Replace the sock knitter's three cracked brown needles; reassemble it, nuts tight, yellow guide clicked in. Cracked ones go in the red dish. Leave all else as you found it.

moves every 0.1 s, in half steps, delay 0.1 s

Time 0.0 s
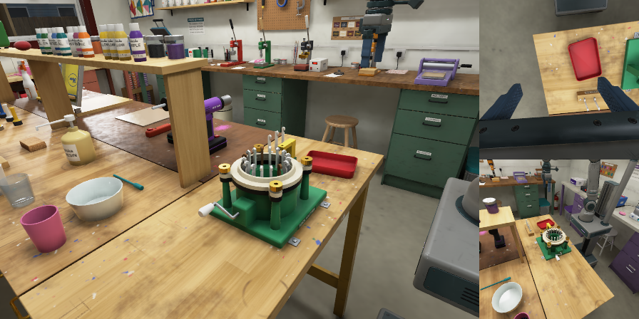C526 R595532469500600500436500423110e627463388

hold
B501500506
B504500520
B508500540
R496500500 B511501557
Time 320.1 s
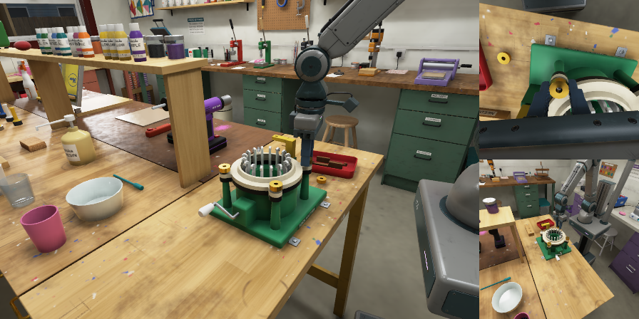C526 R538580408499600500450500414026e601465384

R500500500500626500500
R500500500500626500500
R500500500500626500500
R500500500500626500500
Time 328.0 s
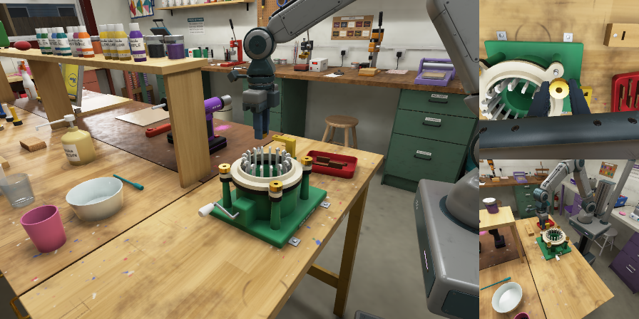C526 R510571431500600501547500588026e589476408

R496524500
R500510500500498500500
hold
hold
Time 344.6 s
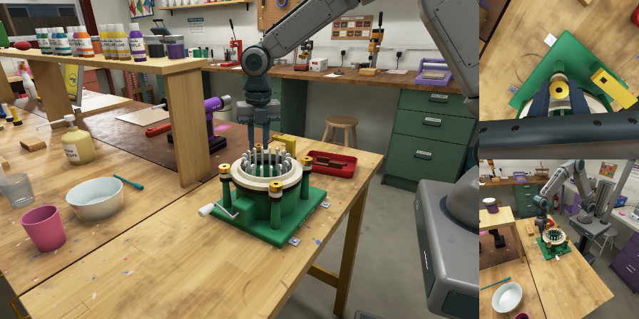C526 R509579431499600500600501500026e582479405

R500500500500628500500
R500500500500628500500
R500500500500630500500
R500500500499630498500
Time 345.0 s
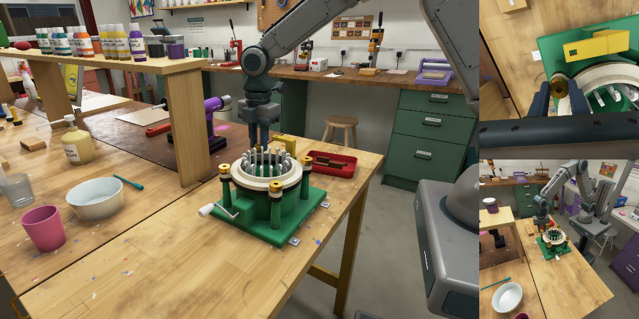C526 R509579431499600500562501422026e579478400

R500500500499628498500
R500500500500628500500
R500500500500628500500
R500500500500630500500
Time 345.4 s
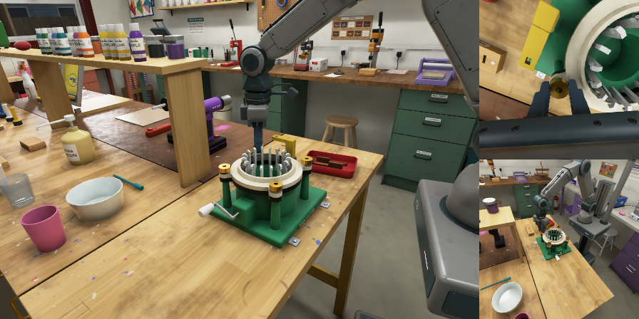C526 R509579431499600500478500403026e577478394

R500500500500630500500
R500500500500628500500
R500500500500628500500
R500500500500628500500e478508466
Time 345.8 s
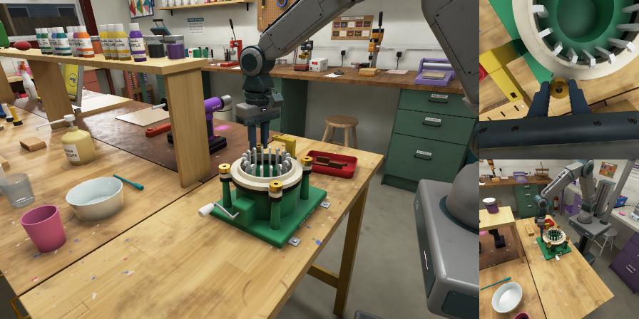C526 R509579431499600500410499457026e574478389

R500500500500630500500
R500500500500630500500
R500500500500628500500
R500500500499628498500
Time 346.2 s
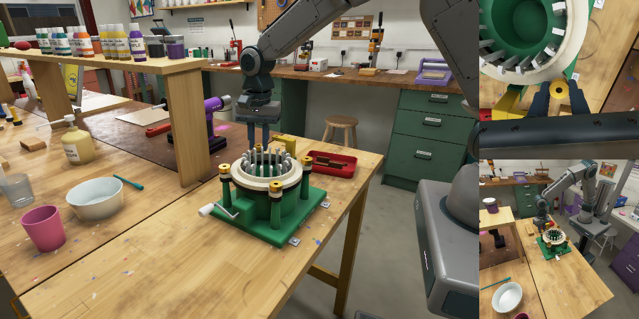C526 R509579430499600500410499544026e570480382

R500500500499628498500
R500500500500628500500
R500500500500628500500
R500500500500630500500
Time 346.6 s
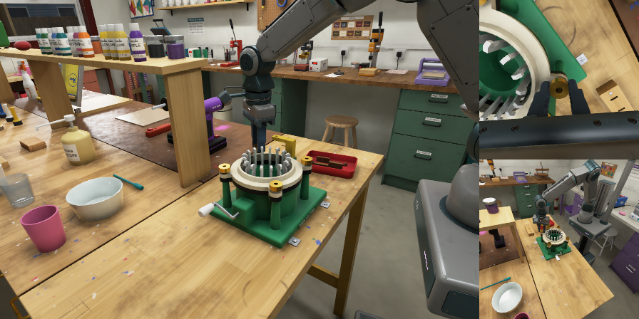C526 R509579430499600500467500594026e566482376

R500500500500622500500
R500500500500580500500
hold
hold
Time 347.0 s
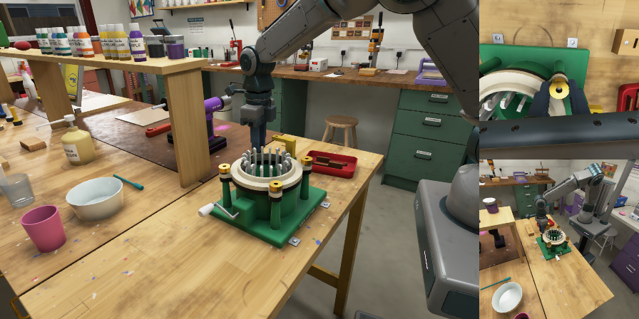C526 R509579430499600500550501587026e562485370

hold
R500500500500500500510
hold
hold
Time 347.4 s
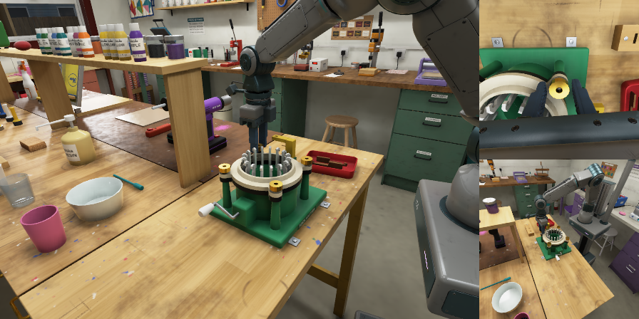C526 R509579430499600500555501584036e562485370

hold
R500500500500474500500
R500500500500428500500
R501500502500390500500
R501500502500376500500
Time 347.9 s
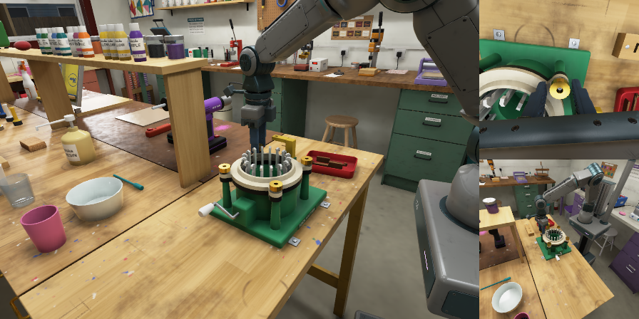C526 R509579430499600500536501593036e563484372

R500498500500374500500
R499498498500374500500
R502500499500374500500
R500500500500376500500
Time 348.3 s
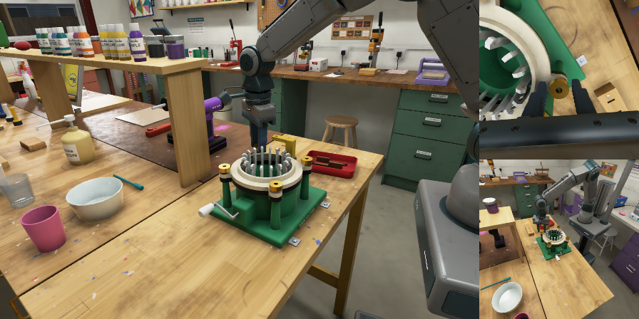C526 R509579430499600500452500588036e567481378

R500500500500376500500
R500500500499374498500
R501500502499374498500
R500500500498374501500
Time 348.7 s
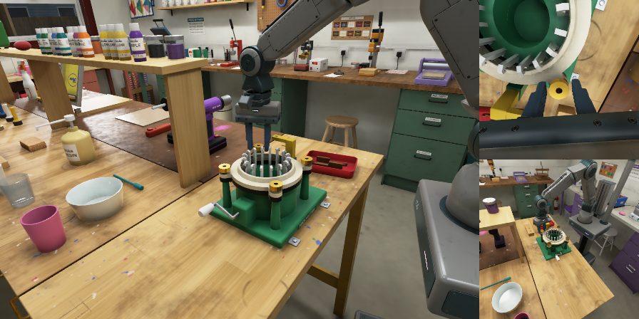C526 R509579430499600500405499530036e571479384

R500500500498376501500
R502500499500376500500
R500500500500374500500
R500500500500374500500
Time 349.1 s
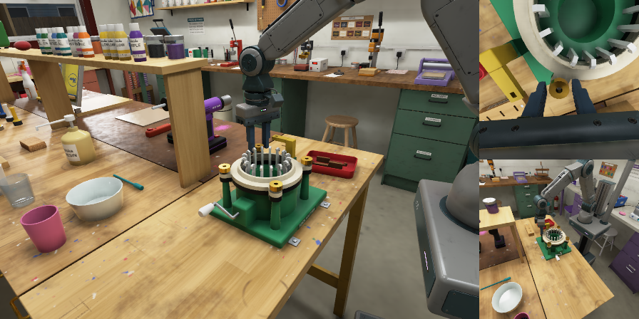C526 R509579431500600500422500437036e574478390

R500498500500374500500
R500500500500376500500
R500500500500376500500
R500500500500374500500e510500522
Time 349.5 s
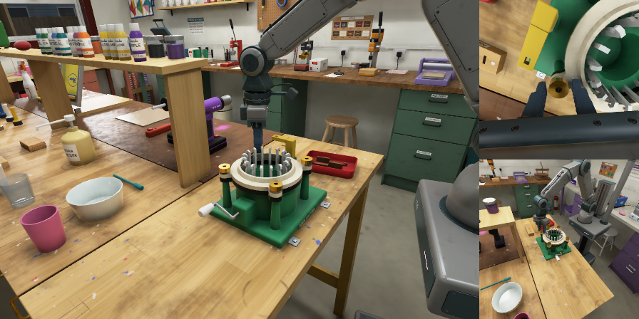C526 R509579430500600501498501400036e577478396

R500500500500374500500
R500500500500374500500
R500500500500376500500
R501500502500376500500
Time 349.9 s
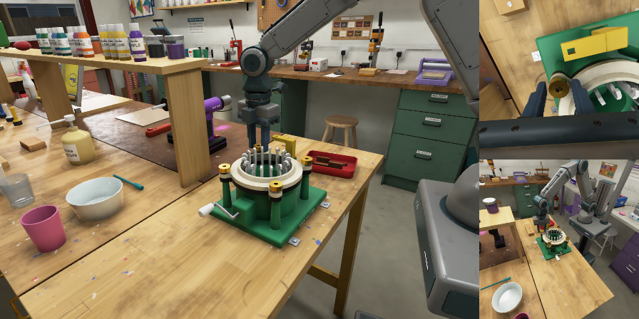C526 R509579430499600501576501435036e580478401

R502500499499374498500
R500500500499374498500
R500500500498374501500
R500500500498374501500
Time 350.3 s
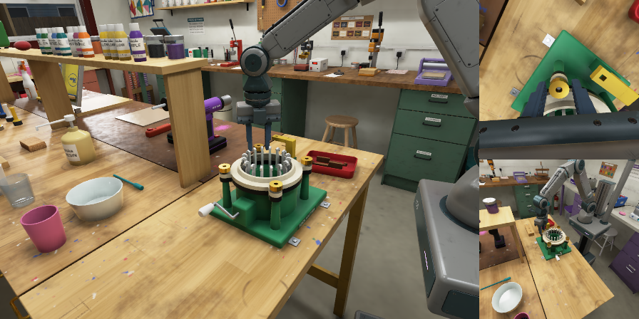C526 R509579431500600501599500516036e582479406

R502500499500392500500
R500500500500422500500
R500500500500454500464
hold
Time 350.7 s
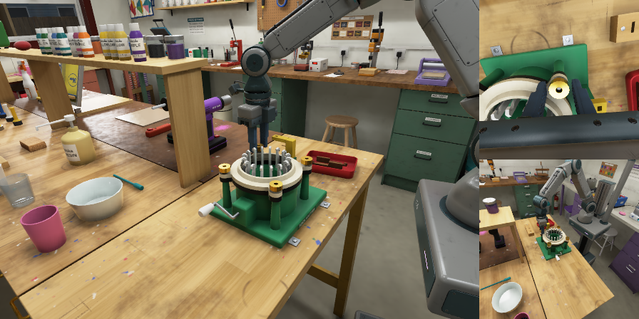C526 R509580430500600500562500579036e585480412

hold
hold
R500500500500526500500
R500500500500574500500
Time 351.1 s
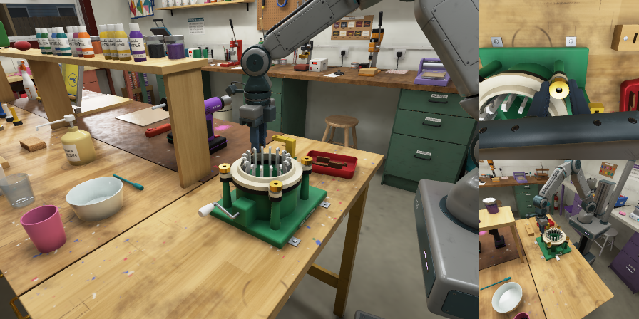C526 R509580431500600500555500584026e585480413

R500500500500612500500
R500500500500626500500
R500500500500626500500
R500500500500626500500
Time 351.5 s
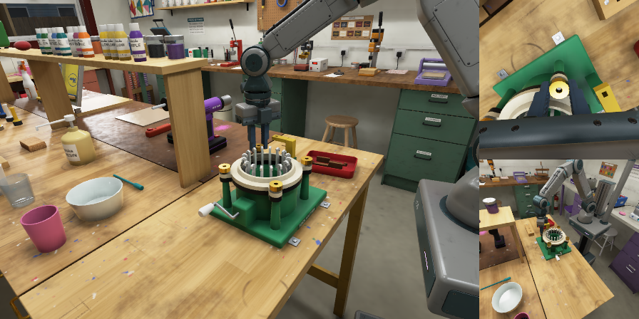C526 R509580431500600500590500544026e583479408

R500500500500628500500
R500500500502628499500
R500500500502628499500
R500500500500626500500
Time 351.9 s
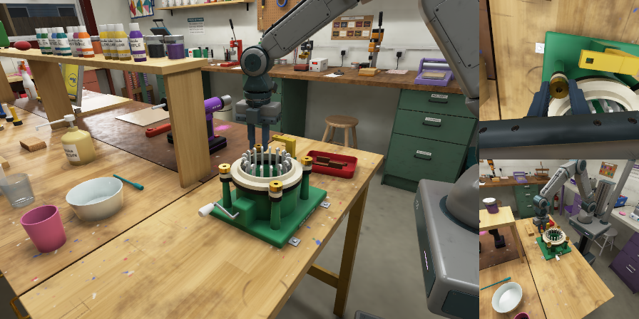C526 R509580431500600500585500448026e580478402

R500500500500626500500
R500500500500628500500
R500500500500628500500
R500500500500628500500
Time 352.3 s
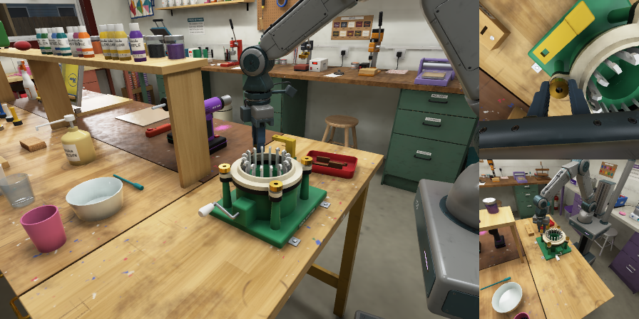C526 R509580431499600500514500401026e578478397

R500500500500626500500
R500500500500626500500
R500500500499628498500
R500500500499628498500
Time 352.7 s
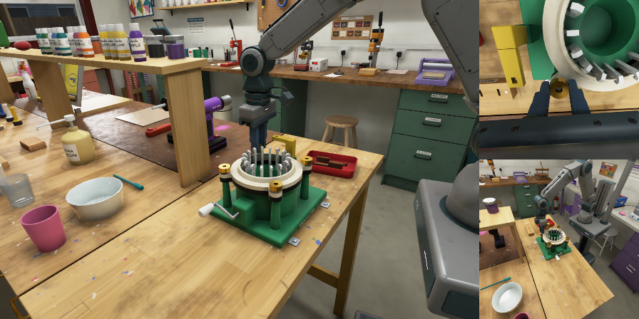C526 R509580431499600500432500426026e575478391

R500500500500628500500e480506465
R500500500502626499500
R500500500501626497500
R500500500500628500500
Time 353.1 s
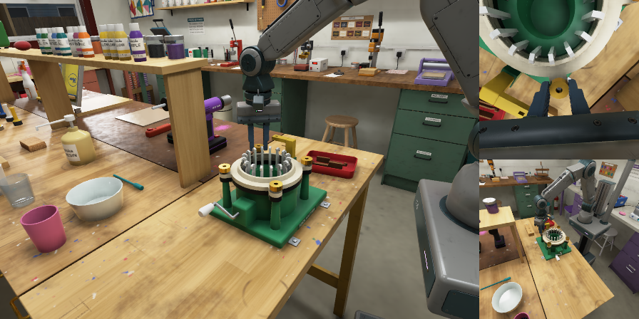C526 R509580430499600500400499506026e571479385

R500500500500628500500
R500500500500628500500
R500500500500626500500
R500500500500626500500
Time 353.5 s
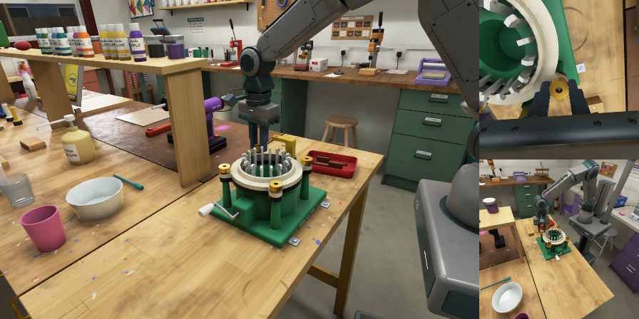C526 R509580430499600500433500575026e568481379

R500500500500628500500
R500500500499628498500
R500500500499614498500
R500500500500588500500
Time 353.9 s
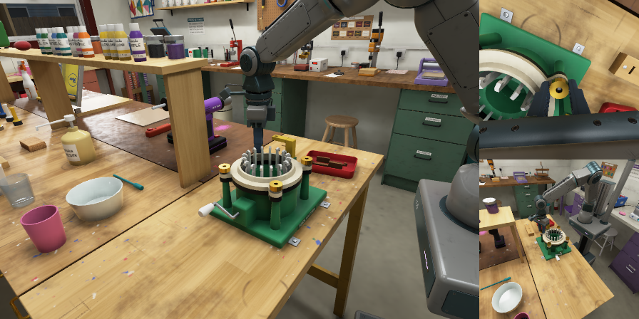C526 R509580430499600500516500599026e563484372

R500500500500556500500
R500500500500530500500
hold
hold
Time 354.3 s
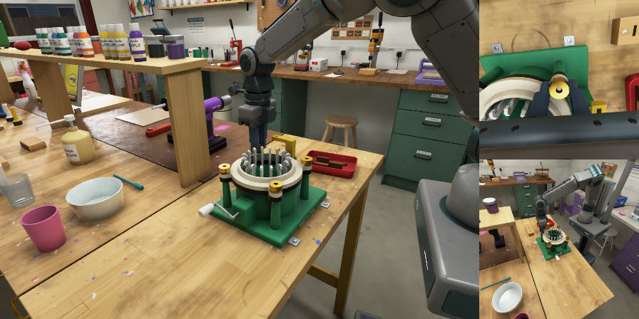C526 R509580430499600500563501578026e561486369

R500500500500504500511
hold
hold
hold
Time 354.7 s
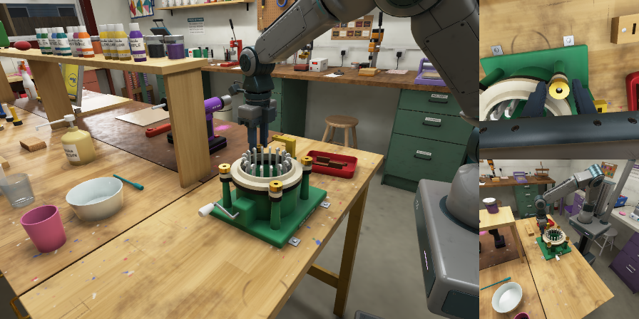C526 R509580430499600500565501576038e561486369

R502498499
R502482499
R502460499500498500500
R504434500500482500500
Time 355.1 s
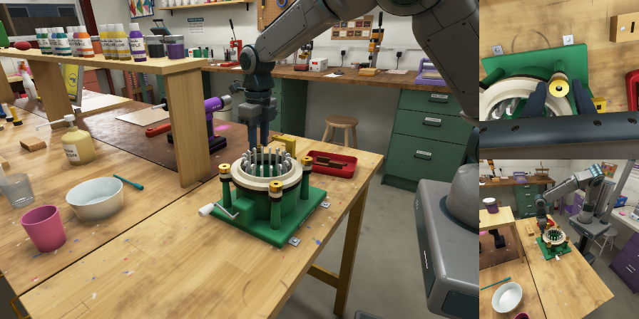C526 R509578430499600500565501576038e561486369

R509420500500462500500
R516438502500430500500
R524470500500402500500
R528494499500386500500
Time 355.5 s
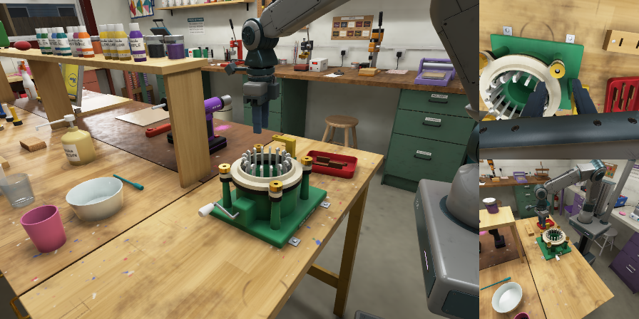C526 R512565430499600500535501594038e569480370

R528502499500382500500
R527506497500382500500
R528508499500382500500
R530506498500382500500
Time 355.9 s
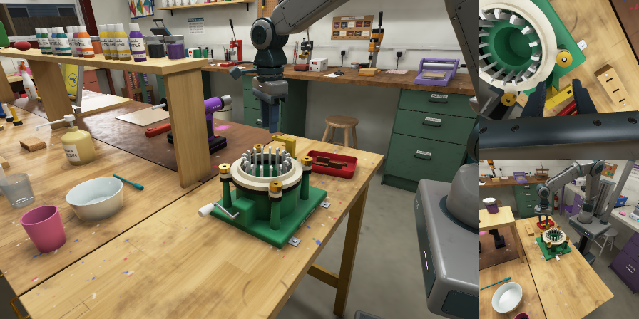C526 R517565430499600500456500590038e577474375

R528506499500382500500
R527506497500382500500
R528508499499382498500
R528506499500384500500
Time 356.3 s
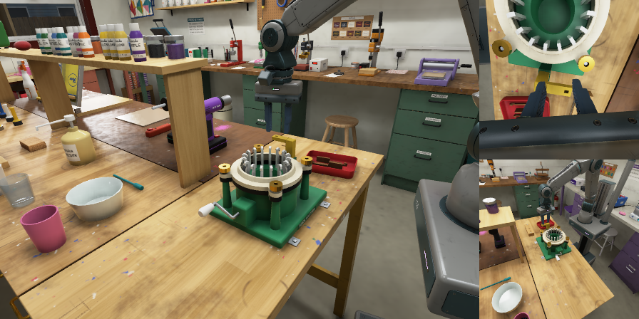C526 R523567430499600500404499529038e584471380

R528506499500384500503
R528506499500384500500
R528506499499388498500
R522506499499410498500
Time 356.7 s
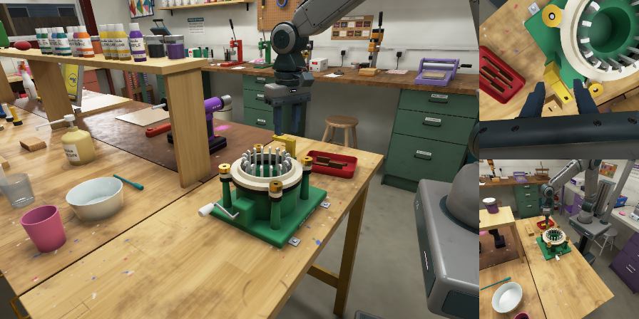C526 R528568429499600500413499450041e590469383

R513502499500438500500
R506502499500468500500
R504500500500488500500
hold
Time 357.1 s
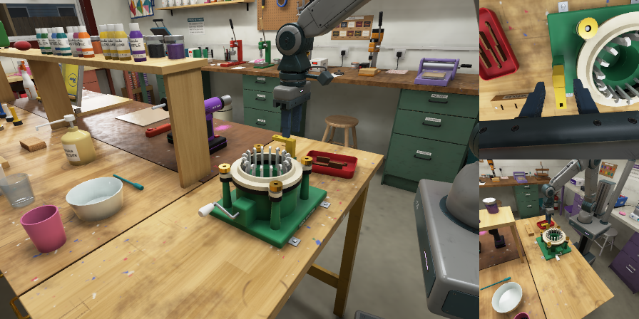C526 R531569429499600500438500422041e593468384

hold
hold
R498512501
R500524500
R500534500
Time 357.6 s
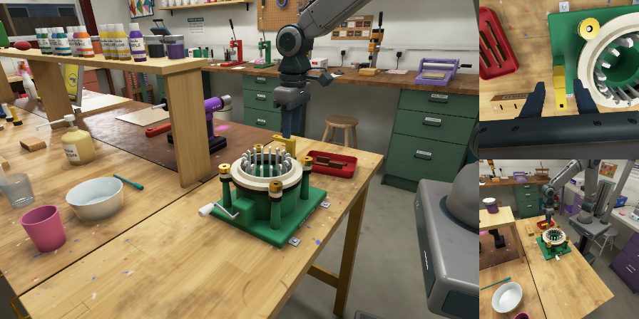C526 R531570429499600500438500421041e593468384

R500536500e480508500
R500536500
R499530498
R500516500
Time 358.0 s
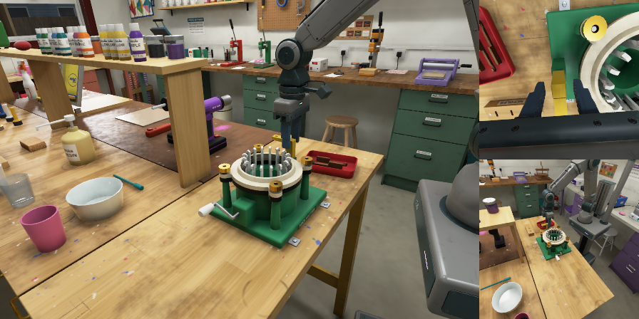C526 R531577429500600500438500421041e589469385

hold
hold
R500500500500500500460
hold
hold
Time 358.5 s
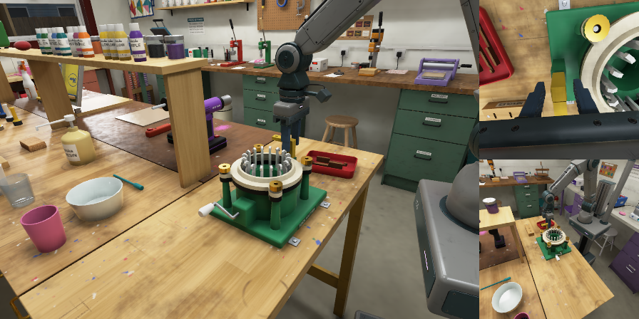C526 R531579429500600500438500421029e588470385

hold
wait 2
R500490500
R500480500
R500472500500498500500
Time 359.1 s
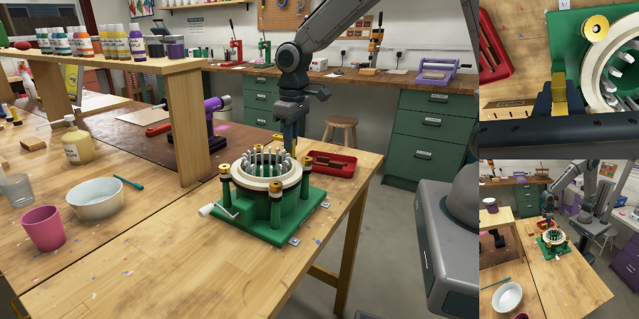C526 R531578429500600500438500421019e588470385

R500474500500492500500
R500482500500470500500
R500492500500442500500
R500498500500416500500
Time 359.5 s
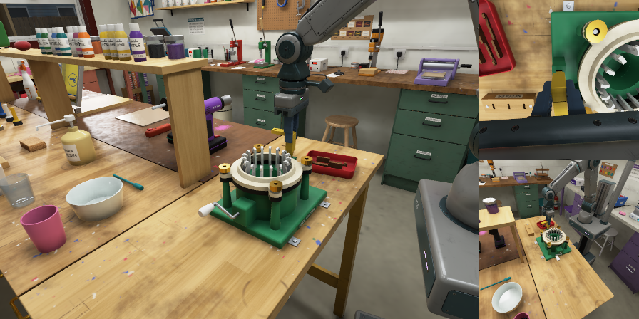C526 R531573429500600500450500414019e591469384

R500500500500400500500
R500500500500392500500
R500500500500390500500
R500498500500390500500
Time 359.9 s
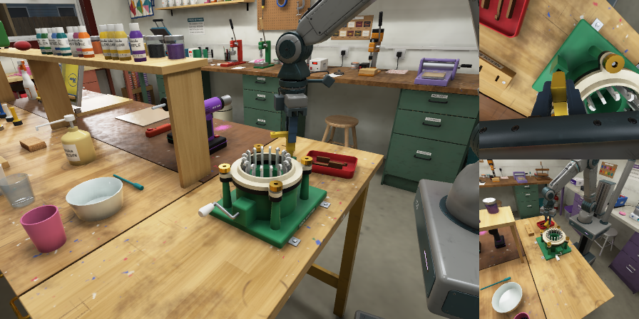C526 R531573429499600500517500401019e592468387

R500498500500396500500
R500498500500416500500
R500500500500442500500
R500500500500470500500
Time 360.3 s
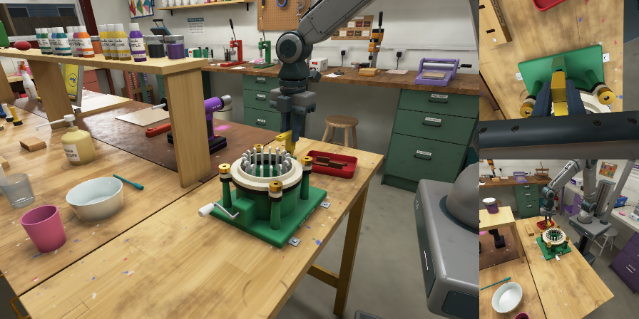C526 R531573429499600500573501432019e594468389

hold
hold
R499502498
R501504497
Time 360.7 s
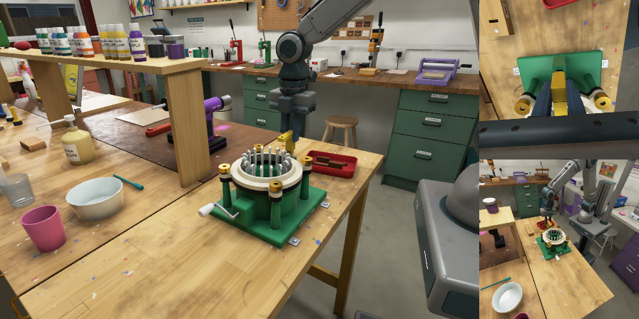C526 R531573429499600500579501438019e594468389

R502506499
R500508500
R500512500
R500512500
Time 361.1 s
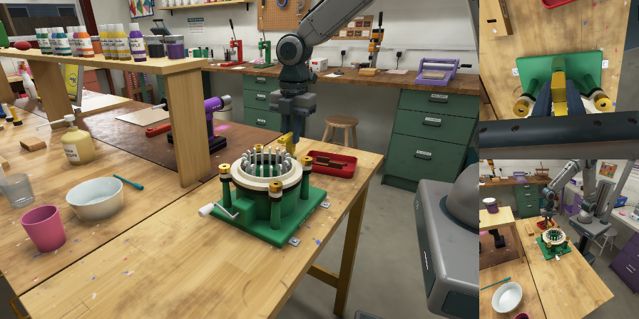C526 R531574429500600500579501438019e594468389

R500508500
hold
hold
hold
R500510500
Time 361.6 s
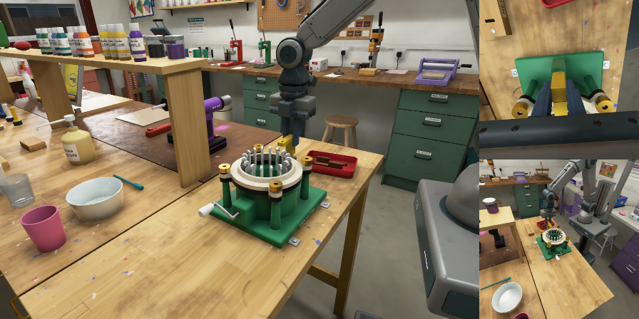C526 R531576429500600501579501438019e593469390

R500522500
R500528500
R500526500
R500526500
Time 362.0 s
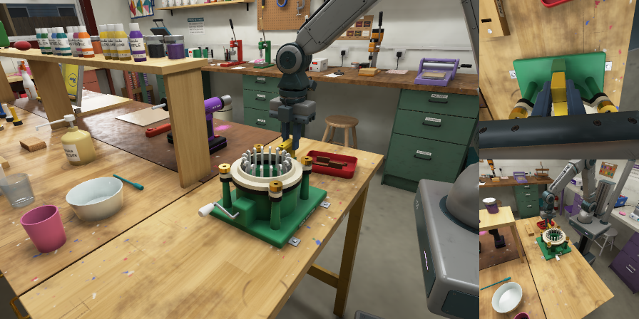C526 R531579429499600500578501438019e591470391

R500534500
hold
hold
R499526498
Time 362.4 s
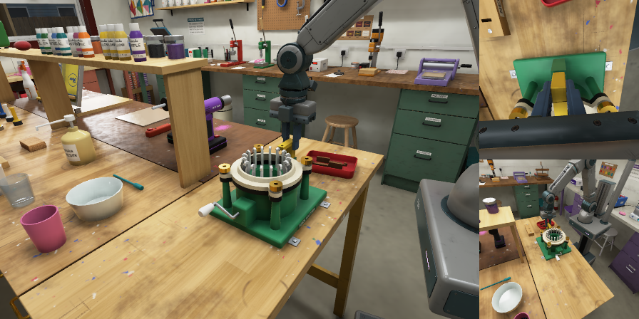C526 R531579429499600500578501438019e591470391

R499514498
R499504498
R499496498
R499494498
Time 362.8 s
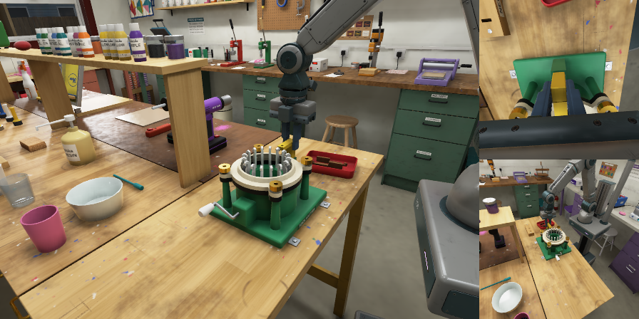C526 R531579429499600500578501438019e592470391

hold
hold
R500494500500500500521
hold
hold
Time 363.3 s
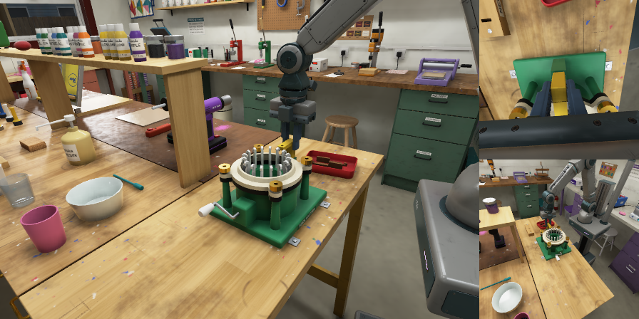C526 R531579429499600500579501438036e592469391

hold
R500488500
R500468500
R500438500
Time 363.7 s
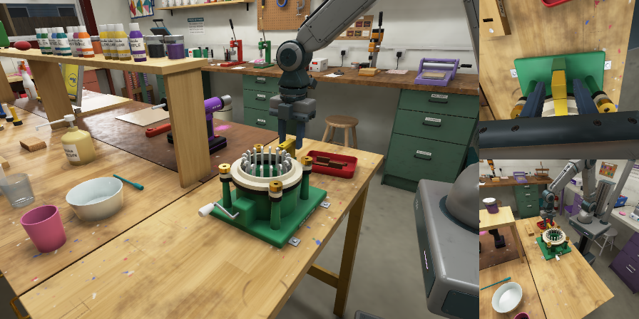C526 R531576429499600500578501438040e592469391

R500410500500500500503
R500386500500500500508
R502370499
R503380501
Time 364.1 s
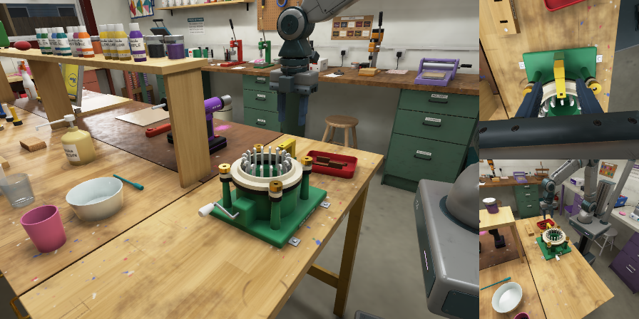C526 R531557429499600500579501438048e599466387

R502408499
R500446500499500498500
R497476499
R498496501500500500503
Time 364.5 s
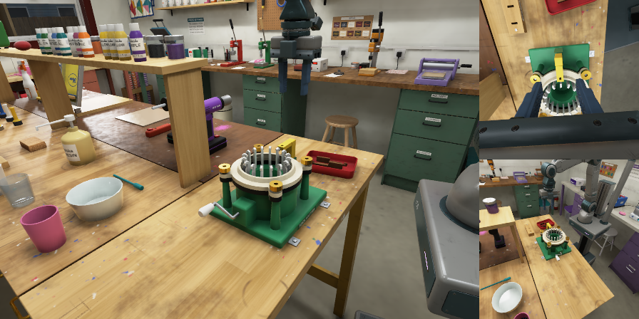C526 R531541429499600500579501438048e605464384

R500502500
hold
hold
hold
